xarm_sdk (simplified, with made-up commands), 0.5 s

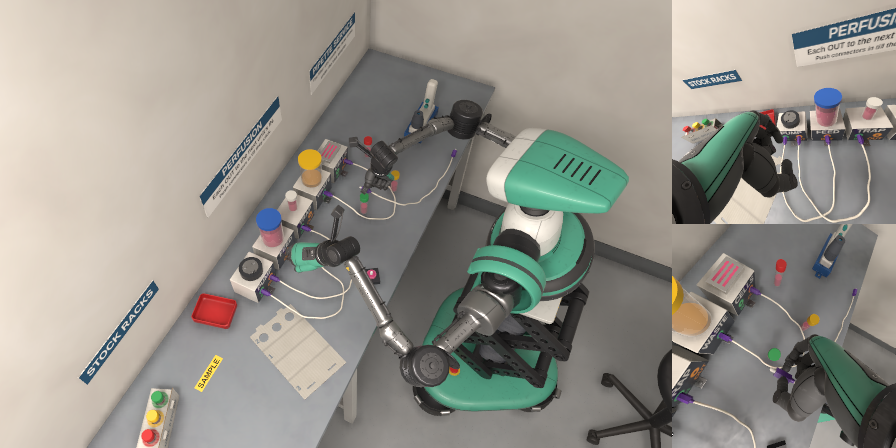R 538 9 163, 21 45 -87, 0 -89 -46, 2, tips 18 34 106, 19 58 108, 6 45 63, -10 43 56, -22 42 51. L 552 342 261, 15 -33 -93, -91 -42 0, 16, tips 17 -25 107, 17 -69 108, 6 -44 74, -10 -40 66, -21 -39 60. Base. Camera 87 978 1594, 28 -48 -83, -88 -47 -3
right.set_servo_cartesian([538.2, 9.4, 163.4, -151.9, -10.7, -5.5])
right.set_gripper_position(22)
right.move_thumb(18.3, 34.2, 105.8)
right.move_index(18.7, 58.4, 108.1)
right.move_middle(6.4, 45.1, 62.6)
right.move_ring(-9.9, 43.1, 56.0)
right.move_little(-21.8, 41.7, 50.9)
left.set_servo_cartesian([552.5, 341.6, 260.6, 179.9, -21.3, -65.0])
left.set_gripper_position(139)
left.move_thumb(16.8, -25.4, 106.7)
left.move_index(17.1, -68.8, 108.0)
left.move_middle(6.4, -43.5, 74.0)
left.move_ring(-9.8, -40.0, 65.9)
left.move_little(-21.4, -39.1, 59.7)
base.move(0.0, 0.0, 0.0)

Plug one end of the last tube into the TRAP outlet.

right.set_servo_cartesian([538.6, 10.0, 162.6, -151.9, -10.6, -5.4])
right.set_gripper_position(0)
right.move_thumb(18.4, 42.3, 101.7)
right.move_index(19.7, 50.1, 103.7)
right.move_middle(6.4, 44.4, 63.2)
right.move_ring(-10.2, 42.6, 55.7)
right.move_little(-21.4, 41.5, 51.1)
left.set_servo_cartesian([552.8, 341.6, 260.2, 179.9, -21.6, -65.1])
left.set_gripper_position(142)
left.move_thumb(16.8, -25.5, 106.8)
left.move_index(17.1, -68.6, 107.9)
left.move_middle(6.4, -43.7, 73.6)
left.move_ring(-9.8, -40.0, 66.1)
left.move_little(-20.7, -39.0, 59.1)
base.move(34.0, 78.0, 0.3)
